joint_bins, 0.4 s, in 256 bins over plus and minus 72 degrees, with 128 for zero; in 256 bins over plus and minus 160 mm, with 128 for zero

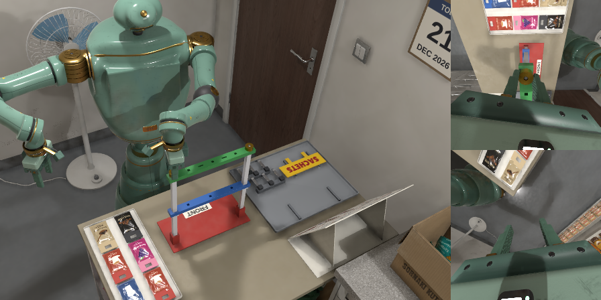R joints 94 76 -83 108 -128 120 -69, 399 -411 352, 1 0 -100, 87 -49 0, 55. L joints 88 -11 -50 45 118 -151 -166, 546 -15 403, 0 0 -100, -100 8 0, 27. Torso joints 454. Base. Camera 1556 -291 1543, -65 29 -70, 35 94 7

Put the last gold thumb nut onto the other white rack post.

128 128 128 128 128 128 128 127 128 128 128 127 128 128 127 96 128 128 128 128
